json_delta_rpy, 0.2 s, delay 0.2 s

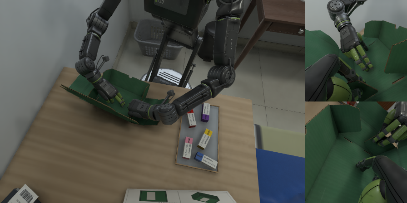R 497 -95 15, 2 3 -100, 13 99 3, 96, tips 14 -12 122, 24 106 124, 6 106 125, -10 40 66, -21 39 60. L 522 52 63, 2 -31 -95, -6 95 -31, 0, tips 12 -37 123, 26 -48 125, 7 -50 124, -10 -43 56, -22 -41 51. Base. Camera 778 271 798, -41 -20 -89, -48 88 2

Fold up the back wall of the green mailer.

{"right": {"position": {"x": -0.3, "y": 0.2, "z": 0.2}, "grip": 0.92, "thumb": {"thumb_x": 1.1, "thumb_y": 0.3, "thumb_z": 0.0}}, "left": {"position": {"x": -1.2, "y": 0.3, "z": -1.1}, "rotation": {"roll": -5.0, "pitch": 5.1, "yaw": -0.2}, "thumb": {"thumb_x": -1.2, "thumb_y": 0.0, "thumb_z": 0.2}}}
